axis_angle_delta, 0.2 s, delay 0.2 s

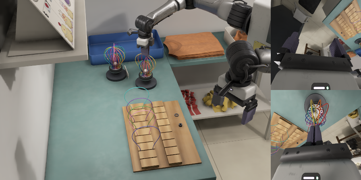R 315 -601 1029, -1 -1 -100, -89 -46 2, 1. L 620 213 1328, 0 0 -100, 0 -100 0, 94. Base. Camera 1278 666 1976, -46 -65 -60, -80 59 -3

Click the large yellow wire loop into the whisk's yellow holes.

right position: 0.0 0.0 -0.3; rotation: 0.99 -0.12 0.12 0.1; gripper: 1.3
left position: 0.0 0.0 0.0
